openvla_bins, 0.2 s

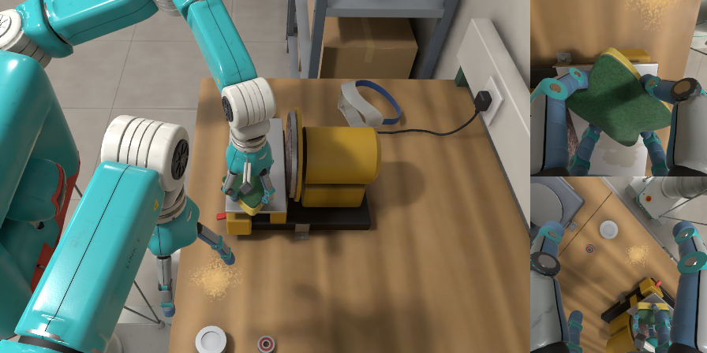R -122 110 637, -2 63 78, -1 -78 63, 126, tips 0 -73 123, 72 0 123, 0 72 123, -72 0 123. L -30 18 903, -2 63 78, -73 52 -44, 51, tips 0 36 123, 40 0 124, 0 -28 124, -38 0 124. Camera 1725, 2 -63 -78

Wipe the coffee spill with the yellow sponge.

128 128 128 128 128 128 255 128 128 128 128 128 128 128 128 128 128 128 128 130 131 124 128 128 128 72 128 129 129 129 128 128 128 127 129 127 128 128
